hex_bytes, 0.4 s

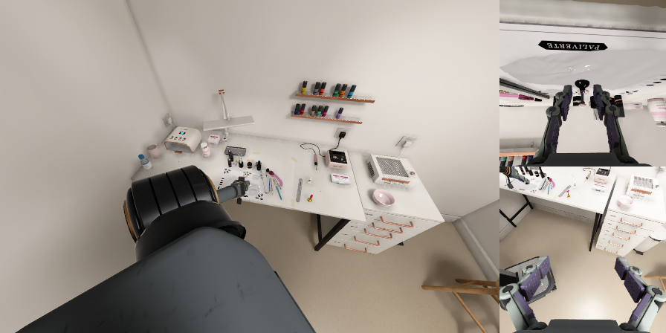R 531 581 -94, -10 62 78, 99 0 12, 106. L -38 822 604, 8 71 70, -99 0 12, 38. Camera 1600, 0 75 67, 100 0 0

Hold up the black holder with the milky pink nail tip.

8008008008008008000018177F881F800800800D3D
